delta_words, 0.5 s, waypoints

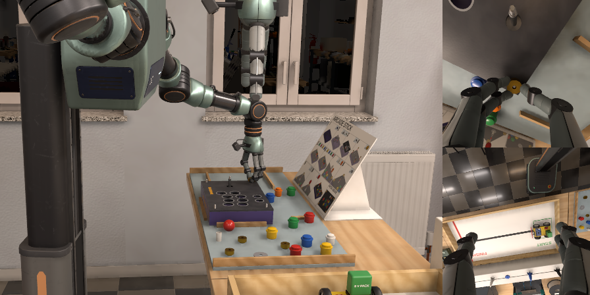R 53 115 907, 0 100 0, 2 0 100, 126, tips 0 -75 146, 12 74 147, -12 74 147. L 119 570 1965, 1 100 0, -55 0 84, 12, tips 0 15 143, 12 -17 146, -12 -12 145. Base. Camera 649, 1 23 97, 100 -2 0

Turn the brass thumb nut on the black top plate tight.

R near 1 L left 1 up 2 tipaway 0 open 3t500502500i500497500m500498500 B500500500
